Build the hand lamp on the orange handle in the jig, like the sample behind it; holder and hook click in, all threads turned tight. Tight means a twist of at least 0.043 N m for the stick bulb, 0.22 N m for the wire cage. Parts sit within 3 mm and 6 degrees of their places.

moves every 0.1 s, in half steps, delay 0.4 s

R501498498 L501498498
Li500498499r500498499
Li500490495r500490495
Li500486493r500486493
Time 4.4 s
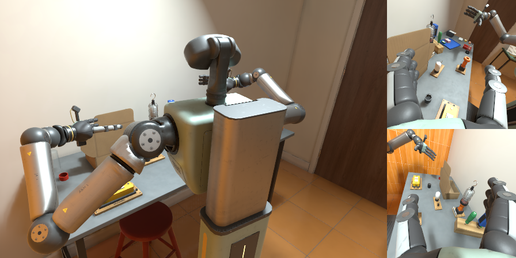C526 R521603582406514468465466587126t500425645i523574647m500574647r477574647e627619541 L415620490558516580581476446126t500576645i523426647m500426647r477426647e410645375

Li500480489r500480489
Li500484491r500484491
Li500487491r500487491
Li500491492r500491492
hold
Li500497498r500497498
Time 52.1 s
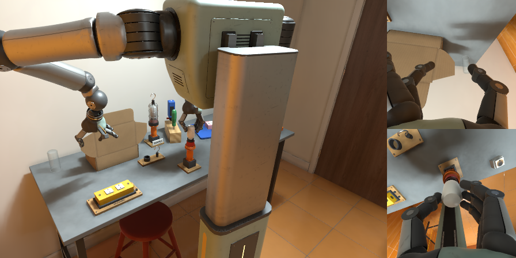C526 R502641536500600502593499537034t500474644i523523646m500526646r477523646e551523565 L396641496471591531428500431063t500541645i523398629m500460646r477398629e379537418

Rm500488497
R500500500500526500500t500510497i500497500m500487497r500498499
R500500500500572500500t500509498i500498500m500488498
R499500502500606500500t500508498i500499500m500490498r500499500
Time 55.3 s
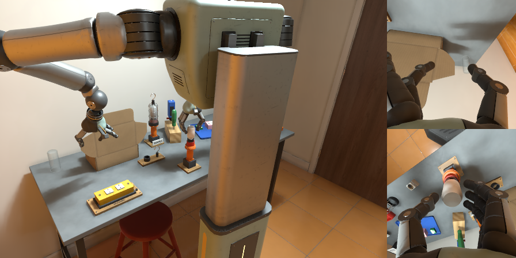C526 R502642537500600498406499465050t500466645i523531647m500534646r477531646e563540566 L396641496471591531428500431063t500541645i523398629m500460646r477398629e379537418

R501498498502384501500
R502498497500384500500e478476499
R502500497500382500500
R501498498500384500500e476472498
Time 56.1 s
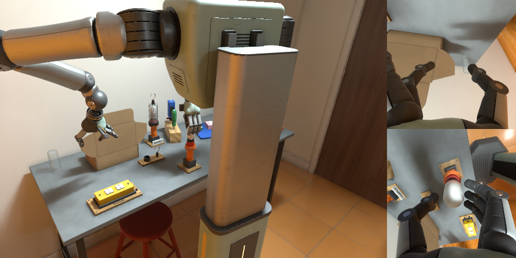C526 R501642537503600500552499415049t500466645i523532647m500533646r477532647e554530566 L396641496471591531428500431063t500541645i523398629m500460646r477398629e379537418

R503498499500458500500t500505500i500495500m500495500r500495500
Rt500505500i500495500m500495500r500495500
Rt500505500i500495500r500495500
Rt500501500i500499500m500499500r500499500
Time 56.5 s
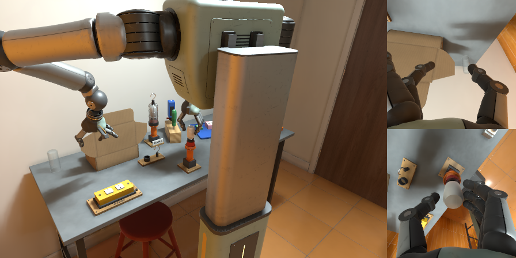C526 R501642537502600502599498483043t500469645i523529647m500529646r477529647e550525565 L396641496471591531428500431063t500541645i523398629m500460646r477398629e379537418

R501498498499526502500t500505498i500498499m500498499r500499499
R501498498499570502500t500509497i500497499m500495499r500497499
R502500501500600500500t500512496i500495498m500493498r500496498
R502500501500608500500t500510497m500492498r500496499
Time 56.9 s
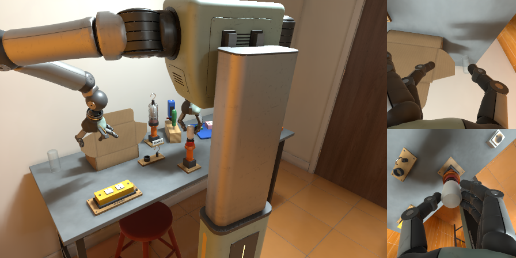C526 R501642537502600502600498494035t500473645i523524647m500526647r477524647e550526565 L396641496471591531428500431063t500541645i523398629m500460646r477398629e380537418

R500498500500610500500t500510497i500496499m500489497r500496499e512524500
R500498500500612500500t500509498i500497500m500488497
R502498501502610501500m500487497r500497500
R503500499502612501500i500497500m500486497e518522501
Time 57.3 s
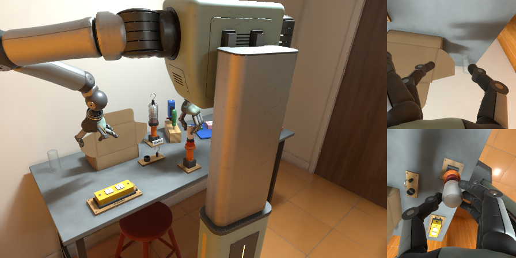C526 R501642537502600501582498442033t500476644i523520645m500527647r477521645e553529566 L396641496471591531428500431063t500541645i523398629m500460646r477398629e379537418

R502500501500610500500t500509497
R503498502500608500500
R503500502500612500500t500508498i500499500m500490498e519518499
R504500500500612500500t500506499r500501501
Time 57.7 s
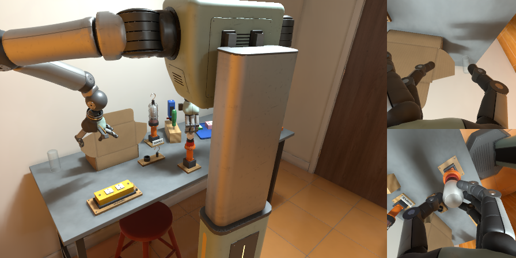C526 R501642537502600499511499401033t500477644i523518645m500527647r477518645e557535566 L396641496471591531428500431063t500541645i523398629m500460646r477398629e379537418

R505500498500612500500t500505499i500500499m500491498
R505500498500610500500t500504499i500501500r500502501e519518499
R505500498500612500500t500503499m500492498r500502500
R505500498502612501500t500502500i500501501m500493499e506498501
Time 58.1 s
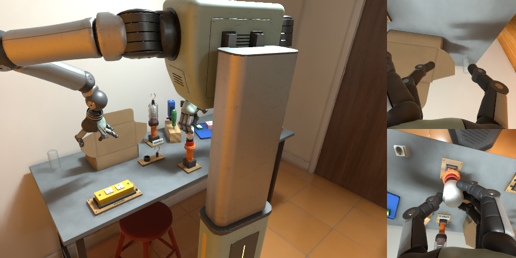C526 R501642538501600498434499425033t500477644i523518646m500527647r477517645e561539566 L396641496471590531428500431063t500541645i523398629m500460646r477398629e379537418

R505500498501586503500m500492498r500502500
R503500499499540502500t500504499m500490498r500501500
R504500497t500505499i500499500r500499500
Rr500499500
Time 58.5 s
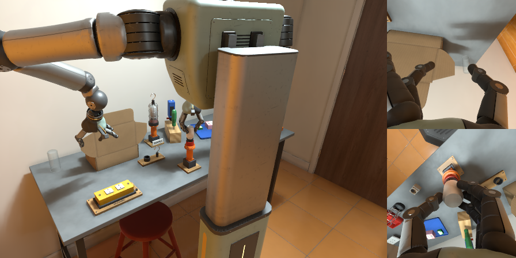C526 R502642537499600498400499500033t500476644i523518645m500527647r477519646e564543565 L396641496471590531428500431063t500541645i523398629m500460646r477398629e379537418

R503500499500500500500m500492498
R503500499500502500500t500504499i500501500m500494499r500501500
R505500498500526500500t500503500e500498500
R509500500500556500500
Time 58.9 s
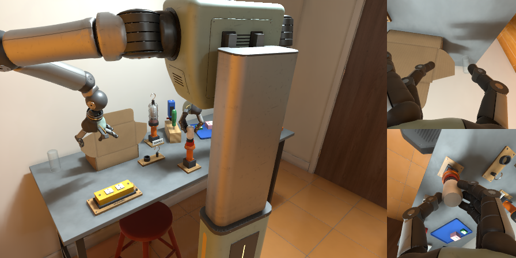C526 R502642537498600499404498527033t500475645i523519646m500526647r477519646e565543565 L396641496471591531428500431063t500541645i523398629m500460646r477398629e379537418

R507500499500550500500m500493498
R505500498500522500500t500503499m500494498
R503498499502506501500t500502499m500495499r500501501
Rm500496499
Rm500495499
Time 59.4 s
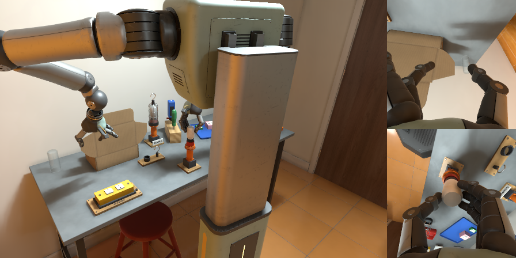C526 R503642537498600499412499547033t500475645i523520646m500526647r477520646e566543565 L396641496471591531428500431063t500541645i523398629m500460646r477398629e379537418

Rt500505499i500499500r500499500
R503498499500512500500m500494499
R504498500500528500500
R504498500500526500500
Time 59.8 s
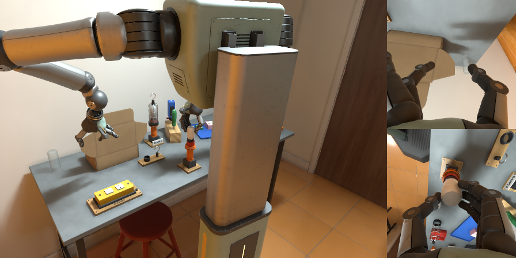C526 R503642538498600500417498556033t500474645i523520646m500525647r477521646e567544565 L396641496471591531428500431063t500541645i523398629m500460646r477398629e379537418

R503500499500514500500t500504499m500495499
Rt500503499i500500499m500496499
Rt500502499m500497499r500501500
Rt500502500i500500499
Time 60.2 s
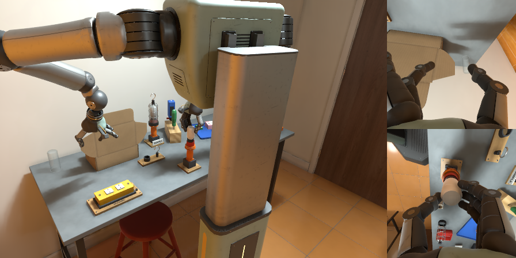C526 R503642538498600500425498566032t500475645i523520646m500524647r477520646e567544565 L396641496471591531428500431063t500541645i523398629m500460646r477398629e379537418

Rt500501500i500499500m500499500 L491490495500498500500
Rt500500501i500500501m500500501r500499500 L477480487
Rt500499500m500501500r500501500 L455468482500498500500
Ri500501500m500501500 L431456475500496500500
Rt500499500i500501500m500501500r500502500 L411452480501496503500
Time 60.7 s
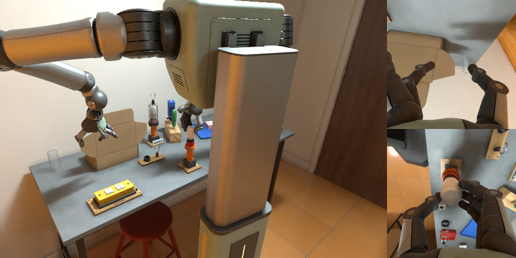C526 R503642538498600500427498568032t500475645i523521646m500524647r477521646e567545565 L396641496471591531428500431063t500541645i523398629m500460646r477398629e379537418

R503498499t500500499i500500499r500501500 L399454487501496503500
R503486499t500497500i500503500m500503500r500503500 L393468507500496500500
R503470502500498500500t500494500i500508500m500506500r500508500e498468508 L392488524500494500500
R515452513503490502500t500490500i500512500m500509499r500511500e508440511 L405516543501494503500
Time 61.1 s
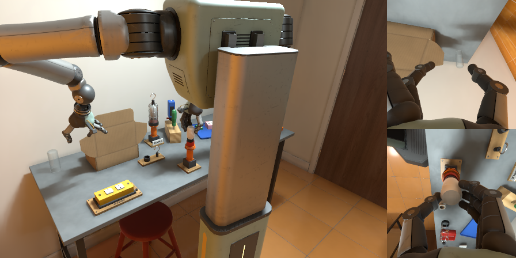C526 R503642538498600500427498568034t500473645i523522647m500525647r477521646e567545565 L383633491470590530430500429063t500541645i523398629m500460646r477398629e380533409

R532436529510478503500t500488500i500513500m500511499r500513500e532438509 L418544557501496503500
R554450551518464501500t500491500i500510500r500510500e563462503 L436566561501496503500e491524594
R572478568523452499500m500505500 L451578562503494504500
R581502576526446499500 L466582561
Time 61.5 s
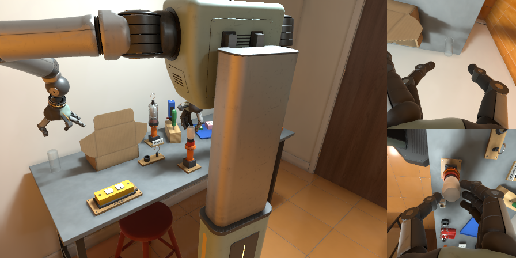C526 R504638538498600500426498567041t500470645i523526646m500529647r477526647e567542566 L359628494468590530432500426063t500541645i523398629m500460646r477398629e381530404

R582518578527444497500 L478586556501496503500
R580526575527446492500 L484568544
R579532576529446489500e588506469 L490550531502498501500
R571532570526450490500e581502465 L497526514
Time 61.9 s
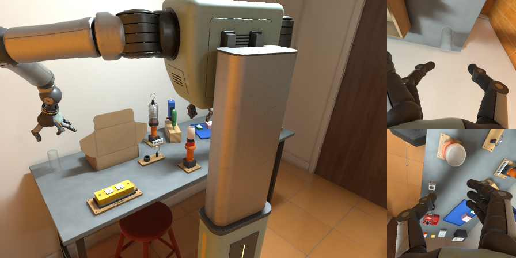C526 R516630551495599514409490541059t500461645i523537646m500538646r477537647e580532566 L345644508466590529435500424063t500541645i523398629m500460646r477398629e379535422

R568530563525454489500e576504462
R553522548521466491500e556502470 L504500497
R537514532516476493500e537502479
R521508521509486496500
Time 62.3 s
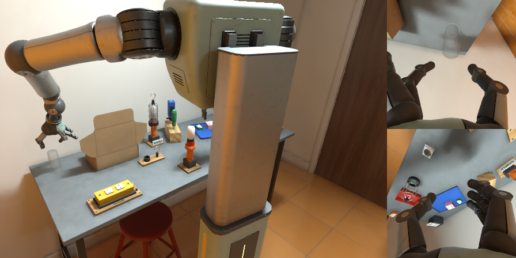C526 R533636568492595531400491500060t500461645i523538646m500538647r477538647e601533561 L341657517465589529436500423063t500541645i523398629m500460646r477398629e382545437

hold
hold
hold
hold
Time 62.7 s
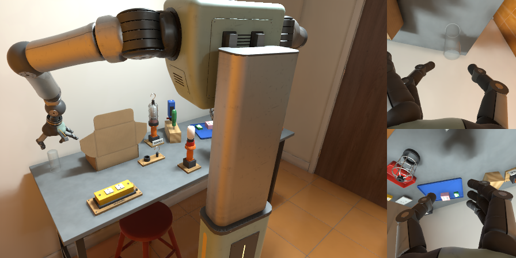C526 R543640578490591541403500477060t500461645i523538646m500538647r477538647e614533554 L341658517465589529436500423063t500541645i523398629m500460646r477398629e383546438

hold
hold
R499498497 L499498497
hold
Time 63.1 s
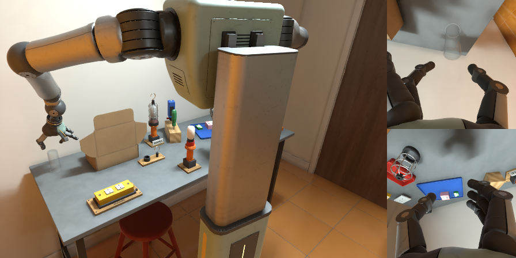C526 R543641579490590541403500476060t500461645i523538646m500538647r477538647e615534553 L341658517465589529436500423063t500541645i523398629m500460646r477398629e383546439

hold
hold
L500512500
L498530503t500498500m500502500
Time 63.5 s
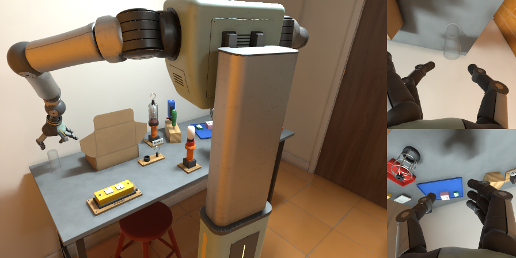C526 R543641578489590541403500476060t500461645i523538646m500538647r477538647e615534553 L341658517465589529436500423063t500541645i523398629m500460646r477398629e383546439

L493548508t500495500m500505500
L490556510t500496500i500501501m500506500r500501501
L491550511t500499500i500499500m500501500r500499500
L492536507t500497500m500502500
L495516502t500494500m500505500
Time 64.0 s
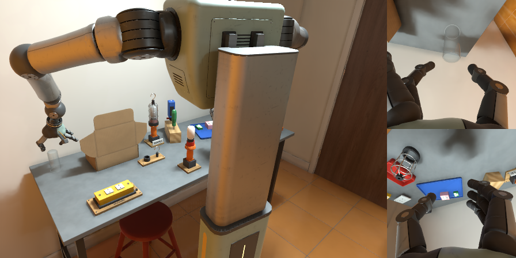C526 R543641578489590541403500476060t500461645i523538646m500538647r477538647e615534553 L341661517465589529436500423063t500541645i523398629m500460646r477398629e384549441

Lt500491500i500501501m500505500r500501501
Lt500495500m500505500
Lt500495500m500505500
Lt500496500m500505500
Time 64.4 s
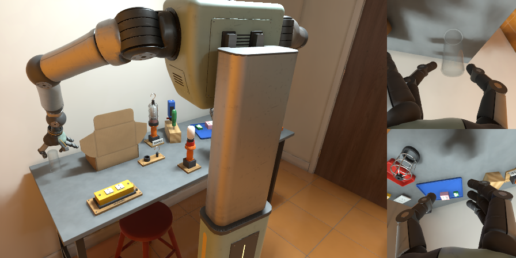C526 R543641578489591541403500476060t500461645i523538646m500538647r477538647e615534553 L338672520465589529436500423056t500538645i523396628m500464647r477396628e389557448

Lt500495499m500507499
L503486499t500490498i500503503m500515496r500503503
L501474498t500485496i500507506m500523493r500507506
L499458497t500485496i500508506r500508506e486470492
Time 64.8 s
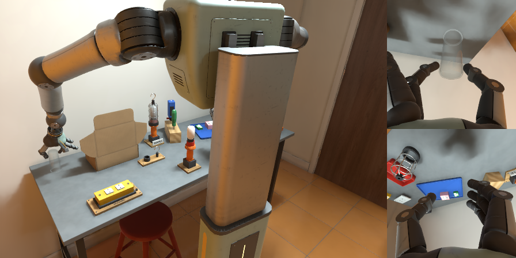C526 R543641578489590541403500476060t500461645i523538646m500538647r477538647e615534553 L338673520465589529436500423045t500532645i523398630m500470647r477398630e389558448

L502450497t500483496i500507506m500523493r500507506
L501454498i500506505r500506505
L501468498i500507504r500507504
L501482498
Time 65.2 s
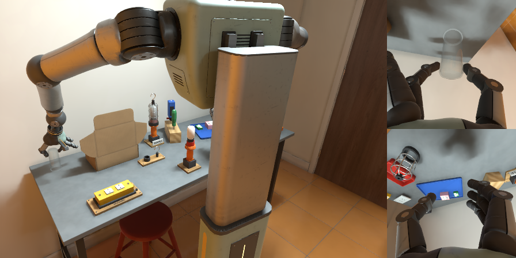C526 R543641578489591541403500476060t500461645i523538646m500538647r477538647e615534553 L338670520465589529436500423040t500530645i523400631m500472646r477400631e388556447

hold
hold
hold
hold
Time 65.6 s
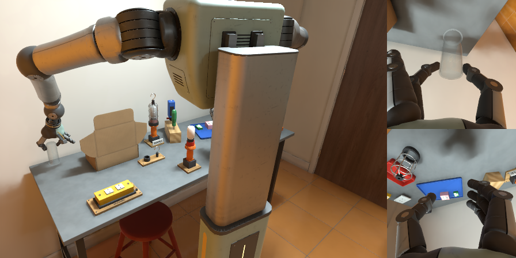C526 R543641578489590541403500476060t500461645i523538646m500538647r477538647e615534553 L338662520465589529436500423039t500529645i523408638m500472646r477408638e385549444

L511482492500502500500
L522462485498506499500
L535434474498510499500
L549416466497514498500
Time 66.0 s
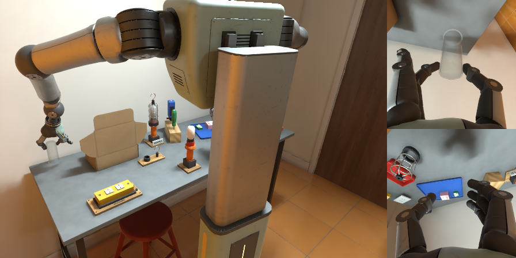C526 R543641578489591541403500476060t500461645i523538646m500538647r477538647e615534553 L338661520465589529436500423039t500529645i523417644m500472646r477417644e385549444

L556404462497516498500
L559398460497518498500e488444431
L559398460497518496500
L561400461497518496500
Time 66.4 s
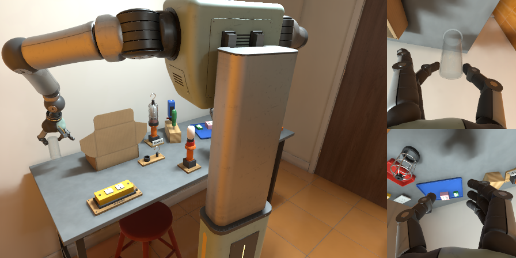C526 R543641578489591541403500476060t500461645i523538646m500538647r477538647e615534553 L344651516467590530432500427039t500529645i523417644m500472646r477417644e382543436

L561398461497520498500
L561400461497520498500
L565402465497518496500
L575404469497520496500
